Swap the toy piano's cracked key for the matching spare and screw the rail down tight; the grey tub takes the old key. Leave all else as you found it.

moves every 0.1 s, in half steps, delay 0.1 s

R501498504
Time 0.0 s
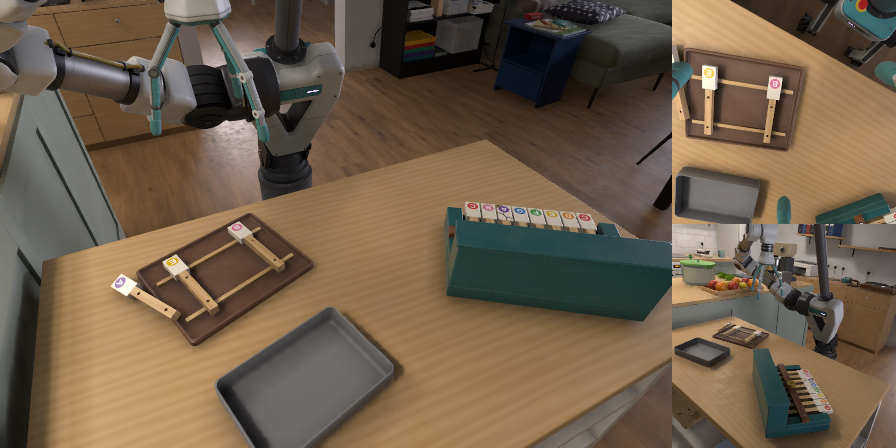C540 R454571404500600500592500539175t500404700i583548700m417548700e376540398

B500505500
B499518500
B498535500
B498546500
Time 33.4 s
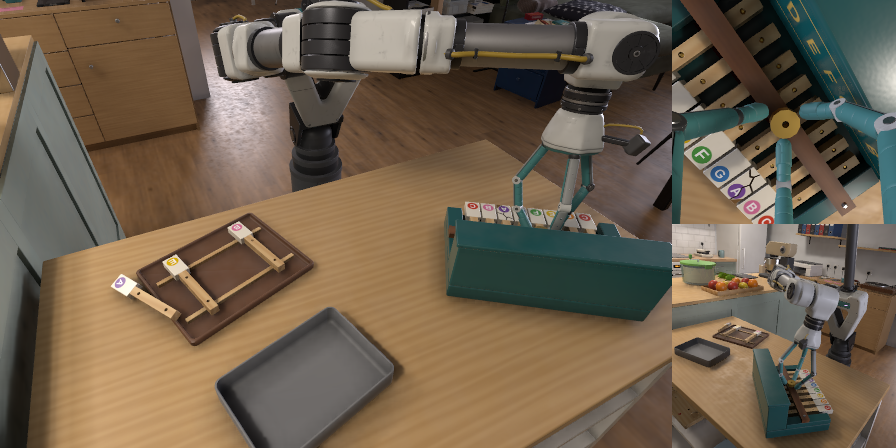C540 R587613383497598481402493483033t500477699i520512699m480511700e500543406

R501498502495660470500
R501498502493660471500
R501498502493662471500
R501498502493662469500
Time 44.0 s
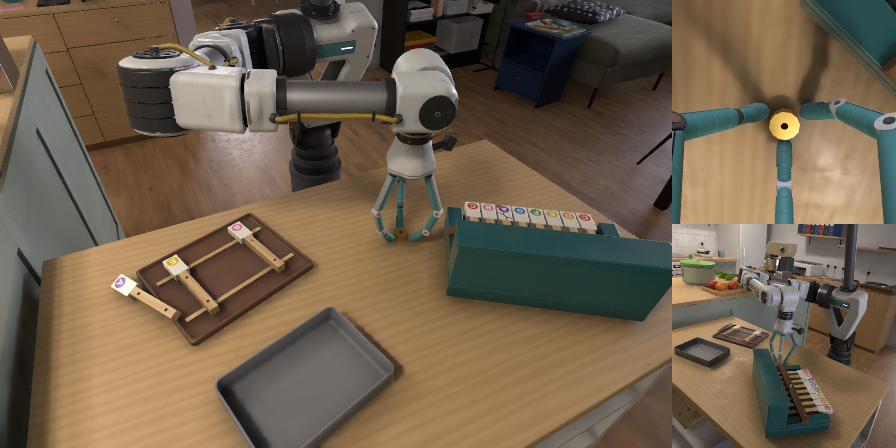C540 R530628399500600501499501400034t500476699i520512699m480512700e442553387

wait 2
R501480502t500494500i505503500m495503500
R504460501
R518430497498502501500
R539410490498506501500e534456509
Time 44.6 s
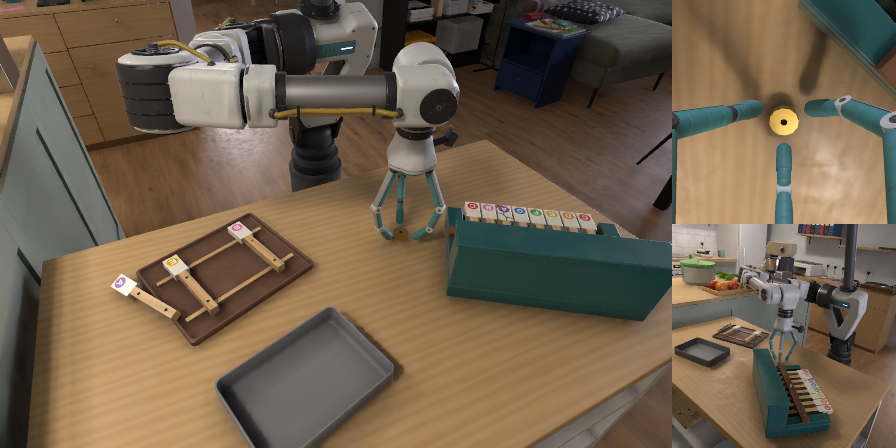C540 R531624399500600500499500400045t500471699i525515700m475514700e442552387

R577408477499510502500e574454511
R613416466500512500500e611458515
R644436459500512500500
R659454453500514500500
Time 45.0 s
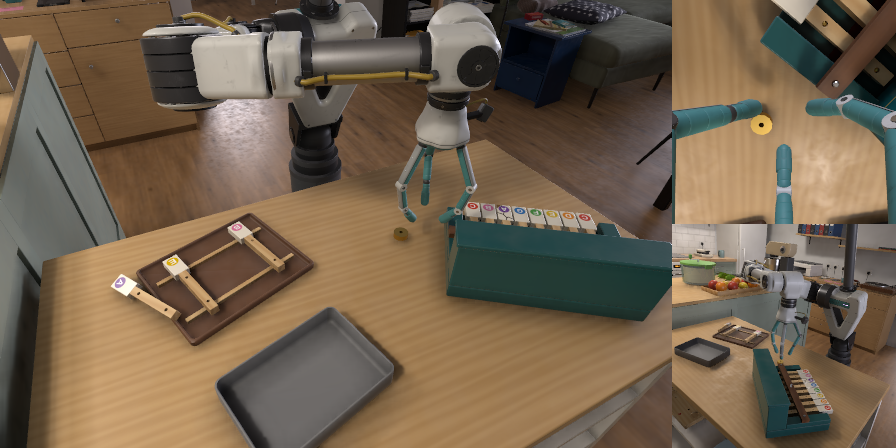C540 R543611395500600500494500400046t500470699i525515700m474515700e452545389

R665472453500514500500
R665486451498514499500
R651502455498512499500
R630512461498510499500
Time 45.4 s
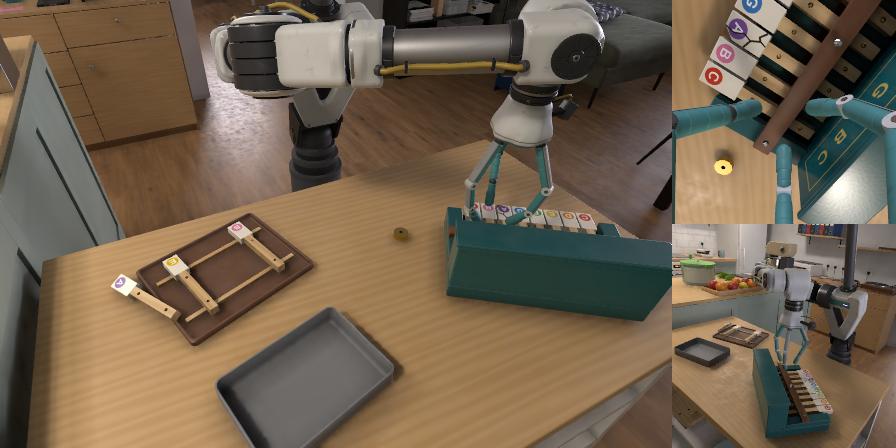C540 R568606387499600501487501401046t500470699i525515700m474515700e478543394

R600516472498508499500
R571514479
R542508487
R519504494498502499500
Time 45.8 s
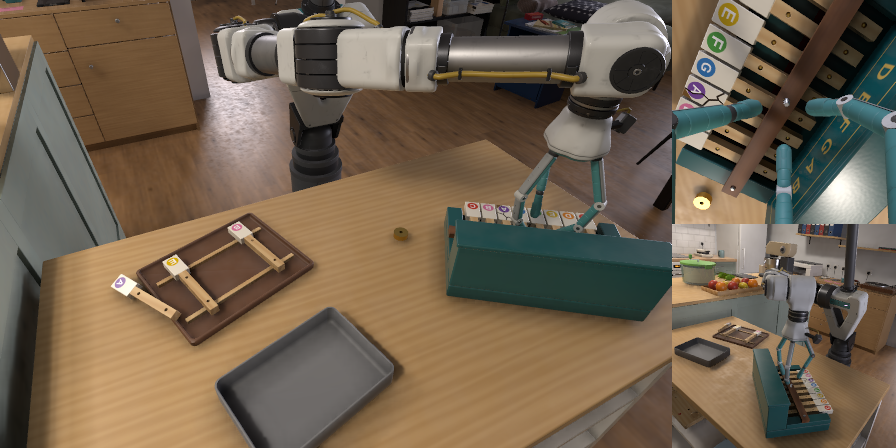C540 R584609382499600501483501402046t500470699i526515700m474515700e498547403

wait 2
R501498502
hold
R501500504
R501510504
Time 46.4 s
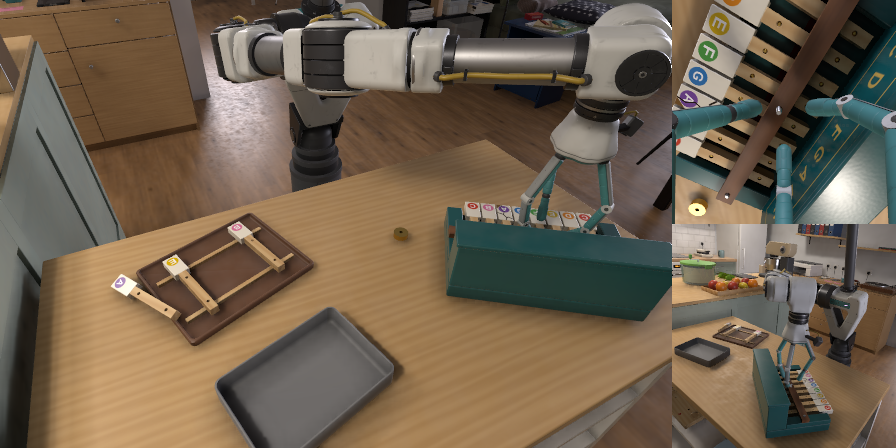C540 R586609381500600500482500402046t500470699i525515700m474515700e500547404

R501522504
R501532502
R501534502
R501530502
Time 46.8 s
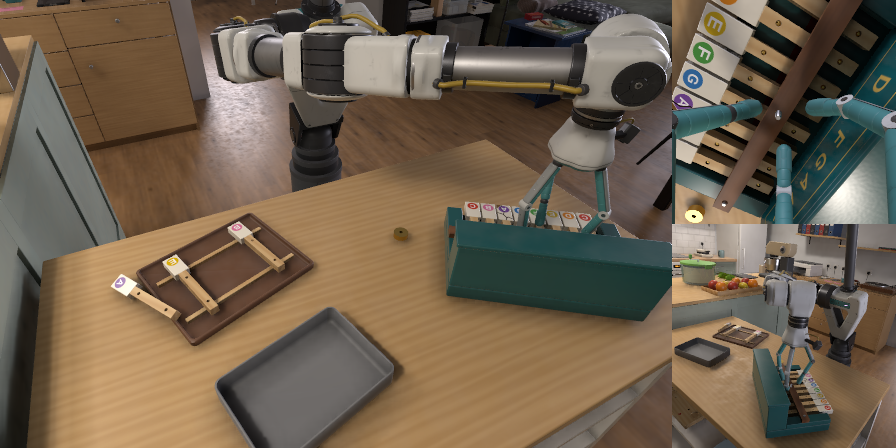C540 R586613381500600500482500402046t500470699i525515700m474515700e500549404

R499526504
R501518504499500498500
hold
hold
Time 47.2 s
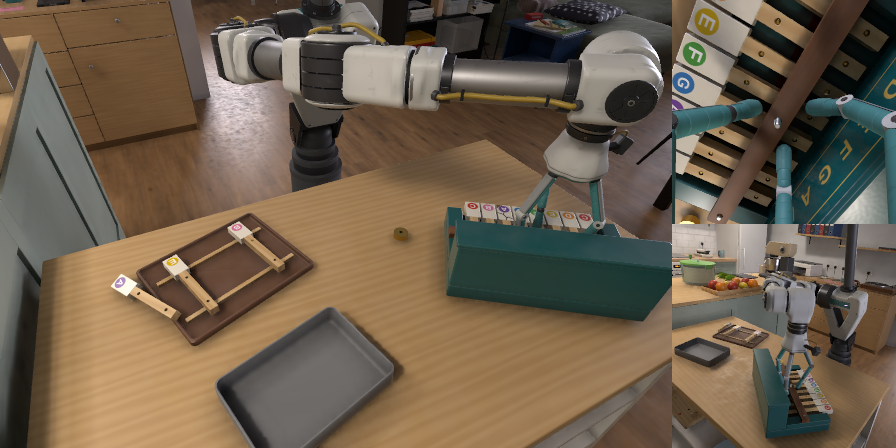C540 R586617381500600500482500402046t500470699i525515700m474515700e499551403

Rt500502501i498498500m503498500
Rt500507501i493496500m508496500
Rt500512500i490494500m510494500
Rt500501499i498499499m503498499
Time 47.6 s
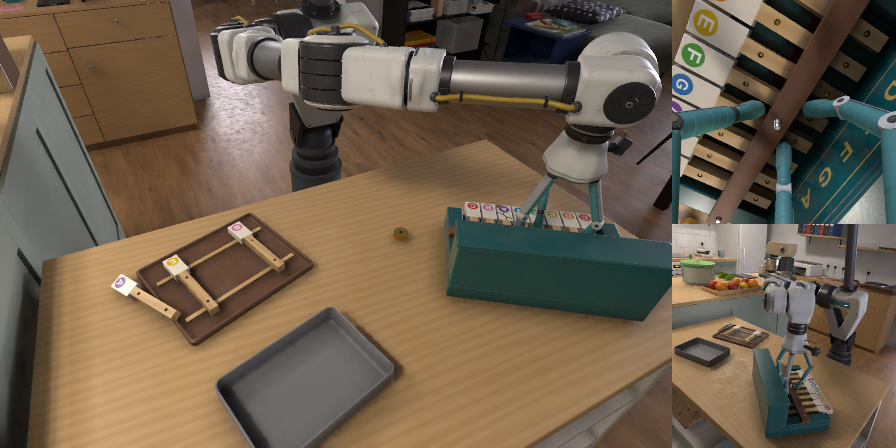C540 R586617381500600500482500402038t500475700i522512700m477513700e499551402

Rt500501498i493497497m508496496
Rt500502498i493497497m509496496
Rt500503499
R501496504
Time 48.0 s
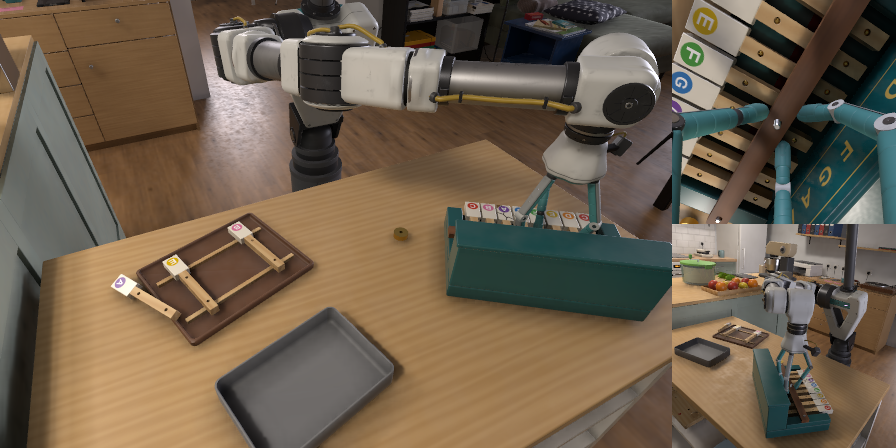C540 R586617381500600500482500402032t500478698i517510698m478512699e499551402

hold
Rt500504500i498498500m499499501
Ri498497500
Rm498498501
Rt500505499i498496499m501496500
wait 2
R501492502
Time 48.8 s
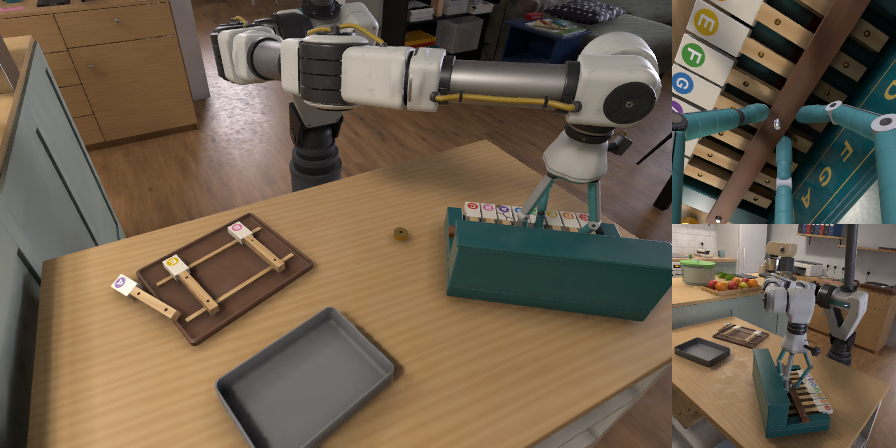C540 R586617381500600500482500402027t500478699i515510698m483510699e499551402

R501484502
R501478504
R501476504
R501476504
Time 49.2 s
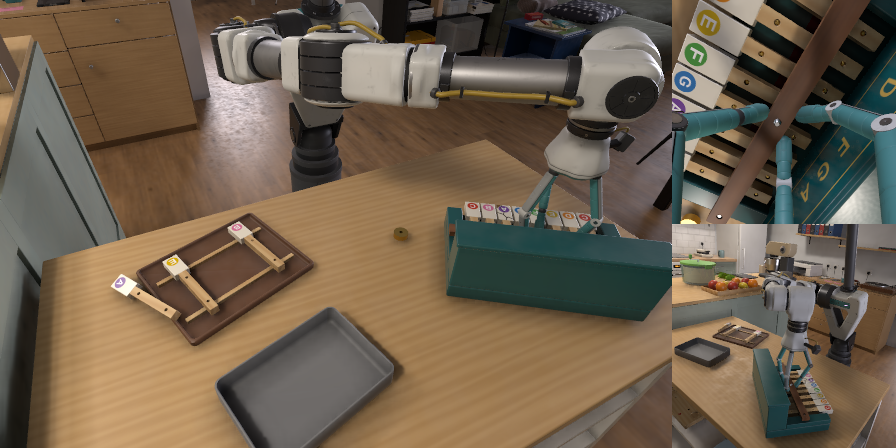C540 R586615381500600500482500402026t500478699i515510698m483510699e499550403

R501478502t500506499i499496500m500497500
R499482502
hold
hold
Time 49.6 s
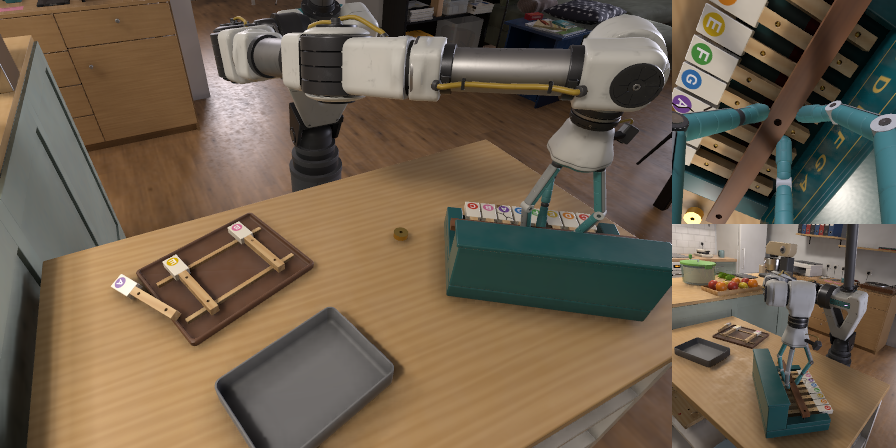C540 R586612381500600500482500402027t500479699i515510699m483510699e499549403

hold
R501498504
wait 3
R499480504
R497464509
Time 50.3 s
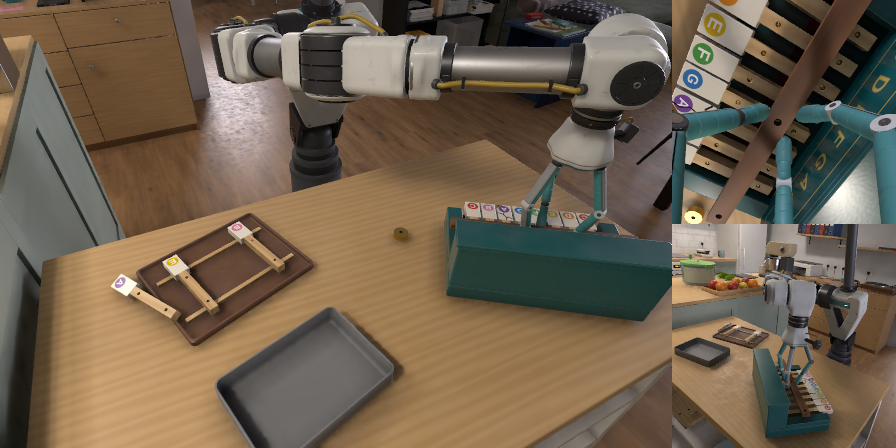C540 R586612381500600500482500402027t500479699i515510699m483510699e499549403

R491452532
R482454560
R470474597
R461494627e449476478
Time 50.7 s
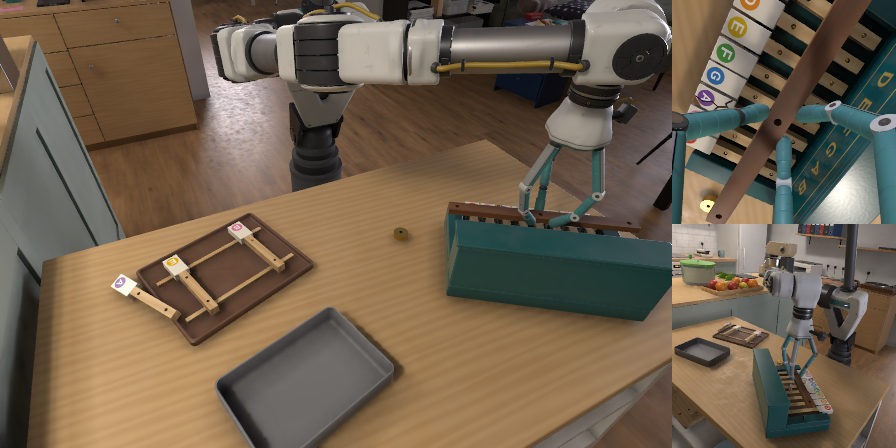C540 R585606386501600500482500402027t500479699i515510699m483510699e498545403

R454516645
R452534654501500502500i498495498m501496499
R452554648t500507498i497494498
R455570637i496494498m501495499
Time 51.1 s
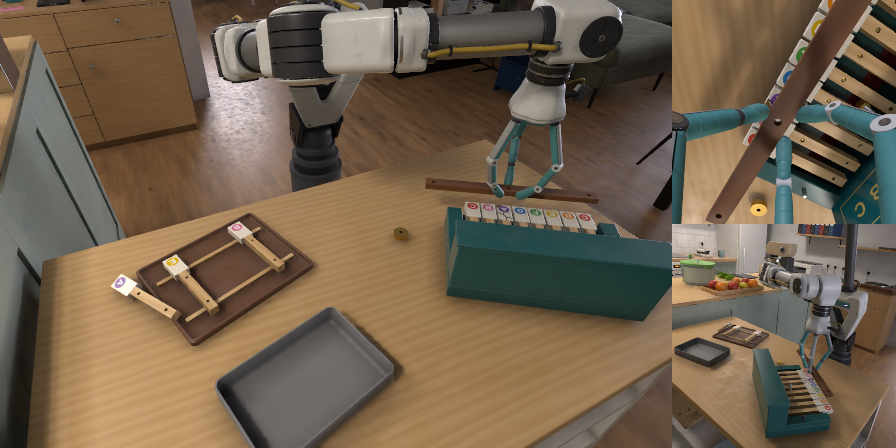C540 R578608408501600499482499402026t500478699i515510698m483510699e489542400

R465586606m502495499
R476592574
R487582541i497494498
R496562520t500504499i499496500m501497500
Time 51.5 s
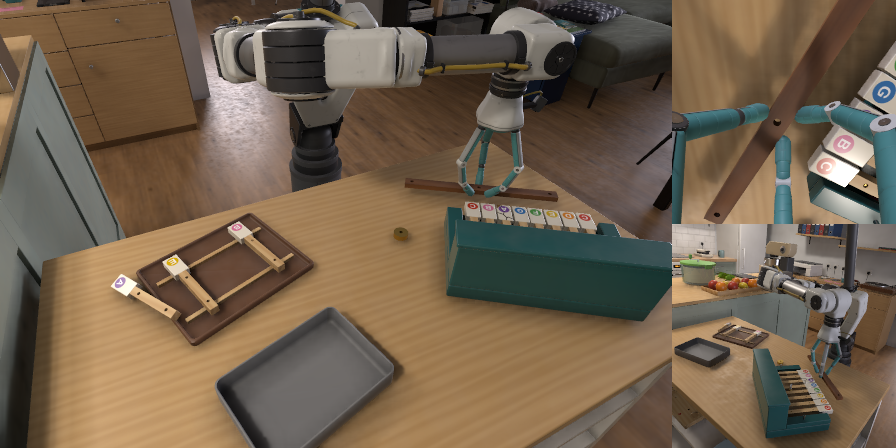C540 R572622424500600499482499402026t500478699i514509698m483509699e488546398

R498538509t500501500i500499500m500499500
R499518504500498500500t500499500i501500500m499500500
Rt500499500i501501500m499501500
Rt500499500i502501500m498501500
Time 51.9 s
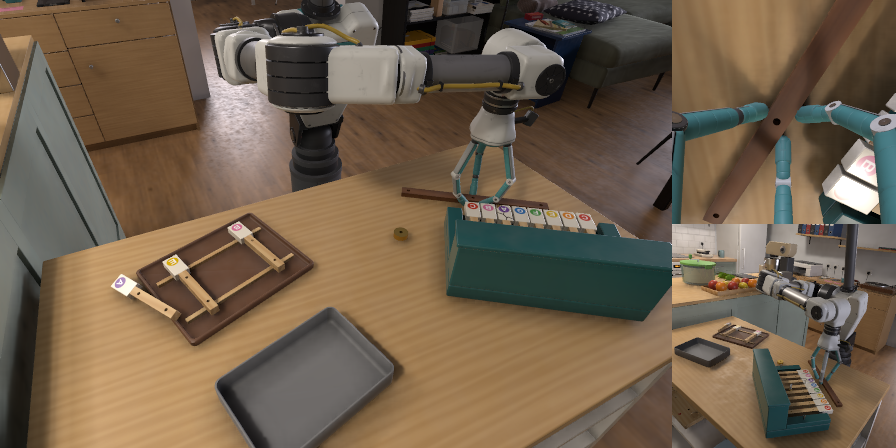C540 R572628425500600500482500402028t500477700i515510698m482509699e488550397

Rt500498500i502501500m497501500
Rt500494500i506503500m493504500
Rt500493500i506503501
Rt500494500i506502501
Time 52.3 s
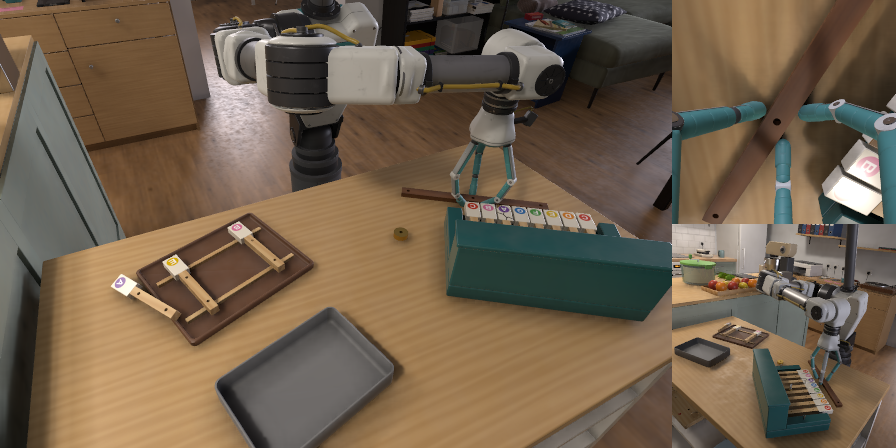C540 R572628425500600500483500401037t500473699i519512699m478512699e488550397

Rm498502500
Rt500499500i502501500
Rt500502500i502501500
Rt500503499i497498499m504498499
Rt500507498i492495498m509495498
Ri492495498m509495498
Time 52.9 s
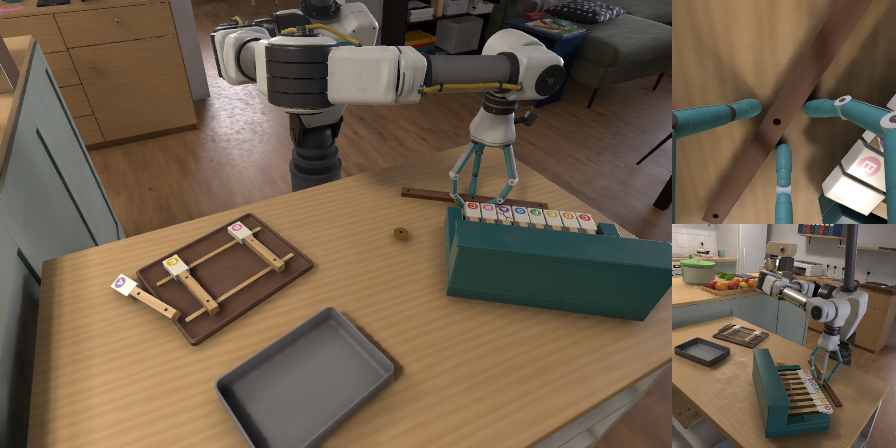C540 R572628425500600500483500401044t500470699i523514699m476514699e488550396

Rt500499501i504502501m497502501
Rm493504502
R501496502t500499502i501500502m499500502
R501484502t500504501i497498501m503498501
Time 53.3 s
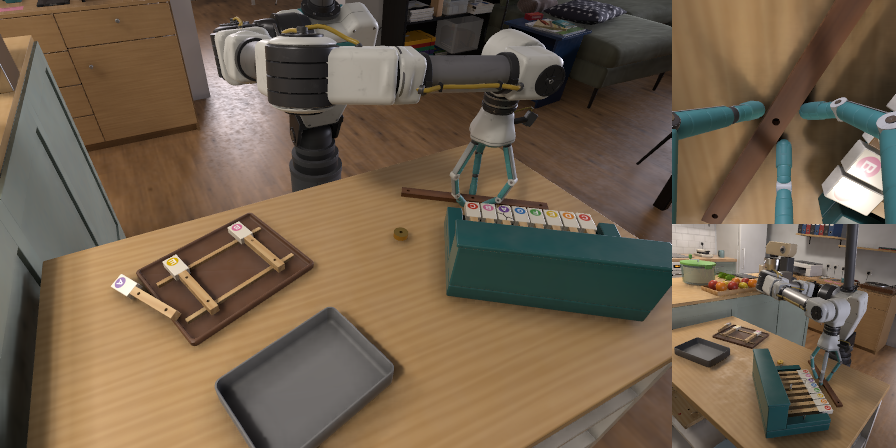C540 R572628425500600500483500401040t500472699i522513699m478513699e488550396

R502466501500504500500t500505500m504498500
R501444498500524500500t500506500i497498500m504498500
R502430491500548500500t500504499i496498499m504498499e492458509
R503424476500572500500t500507498i490495497m509495497
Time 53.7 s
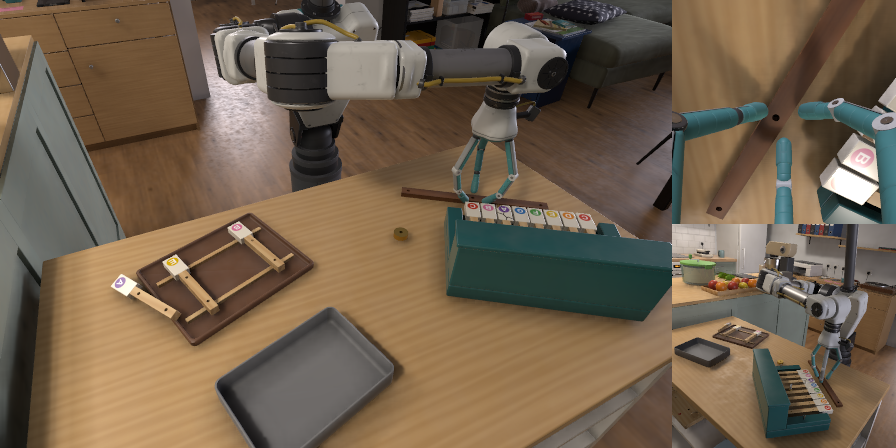C540 R572624425500600500480500402031t500477700i519510700m481511700e488548397

R507426460500588500500t500502500i499500500m501500500
R508436443500598500500m498501501
R510448428500602500500t500498501
R510462420500602500500
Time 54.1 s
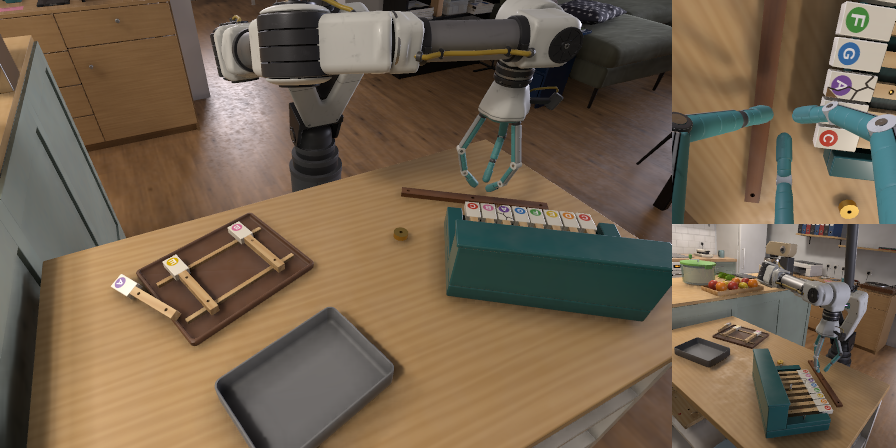C540 R573613420500600500441500420022t500481699i515509699m485509699e486541398

R510474414500602500500
R512488413498600501500i501500500
R512498413498598501500
R511508424498588501500e509502503
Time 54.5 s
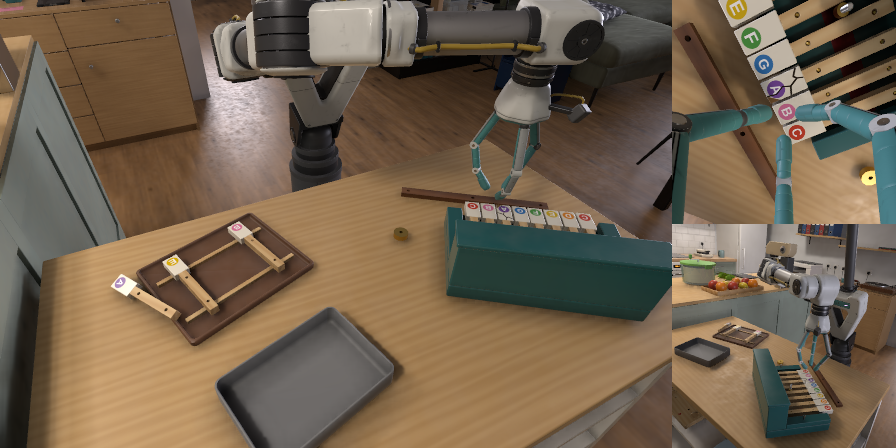C540 R574608406500600501407500464025t500481700i516509699m484509699e485538399

R508514435498576501500
R506516450498558501500
R504514465498542501500
R504510480500526500500
